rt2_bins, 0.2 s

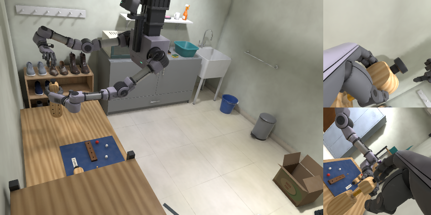R 664 -179 472, 11 48 -87, -23 86 45, 54, tips 15 12 125, 24 81 126, 5 81 126, -11 40 66, -27 38 60. L 691 -28 377, -21 -97 6, -98 22 0, 50, tips 15 -15 124, 24 -81 126, 5 -80 125, -12 -43 56, -28 -40 51. Base. Camera 1000 1377 1200, -57 -62 -54, -79 58 18

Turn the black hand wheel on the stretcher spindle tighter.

0 128 128 128 128 128 128 112 128 128 128 128 128 128 128 128 128 128 128 128 128 128 128 128 128 128 128 128 128 162 128 128 128 128 128 128 128 128 128 128 128 128 128 128 128 127 127 127
